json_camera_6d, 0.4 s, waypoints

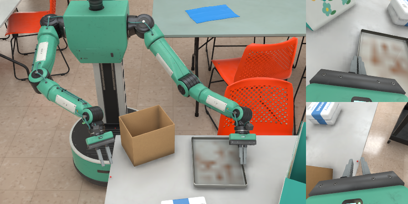R -195 254 1688, 29 95 -6, -91 26 -31, 24. L 391 260 1743, -2 98 -17, -100 -1 5, 3. Camera 1275, -3 -80 -59
{"right": {"position": [-0.195, 0.254, 1.688], "rotation": [0.283, -0.150, -0.947, -0.913, 0.261, -0.314], "gripper": 0.024}, "left": {"position": [0.391, 0.260, 1.743], "rotation": [-0.045, -0.172, -0.984, -0.999, -0.008, 0.047], "gripper": 0.003}}

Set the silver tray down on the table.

{"right": {"position": [-0.195, 0.253, 1.687], "rotation": [0.280, -0.153, -0.948, -0.914, 0.260, -0.312], "gripper": 0.024}, "left": {"position": [0.391, 0.262, 1.747], "rotation": [-0.038, -0.175, -0.984, -0.999, -0.013, 0.041], "gripper": 0.000}}
